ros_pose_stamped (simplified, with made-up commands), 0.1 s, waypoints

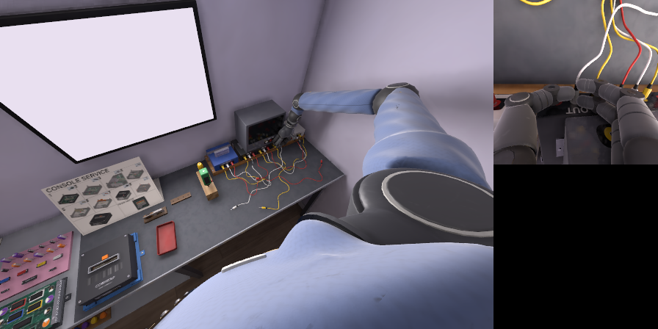R 749 -657 70, 9 17 -98, -3 99 17, 2, tips 0 -13 159, 15 10 161, -15 13 162. Base. Head -29 52. Camera 124 -48 925, 54 -29 -79, -48 -88 0
pose: {position: {x: 0.7488, y: -0.6568, z: 0.0702}, orientation: {x: -0.008, y: 0.995, z: 0.086, w: 0.048}}
gripper: {position: 0.0019}
thumb: {thumb_x: 0.0000, thumb_y: -0.0129, thumb_z: 0.1592}
index: {index_x: 0.0152, index_y: 0.0102, index_z: 0.1611}
middle: {middle_x: -0.0152, middle_y: 0.0128, middle_z: 0.1618}
base: {forward: 0.0000, left: 0.0000, turn_left: 0.000}
head: {pan: -0.499, tilt: 0.901}

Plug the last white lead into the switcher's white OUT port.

pose: {position: {x: 0.7472, y: -0.6560, z: 0.0713}, orientation: {x: -0.010, y: 0.995, z: 0.087, w: 0.047}}
gripper: {position: 0.0005}
thumb: {thumb_x: 0.0000, thumb_y: -0.0089, thumb_z: 0.1548}
index: {index_x: 0.0152, index_y: 0.0082, index_z: 0.1571}
middle: {middle_x: -0.0152, middle_y: 0.0087, middle_z: 0.1569}
base: {forward: -0.0001, left: 0.0000, turn_left: -0.001}
head: {pan: -0.501, tilt: 0.900}
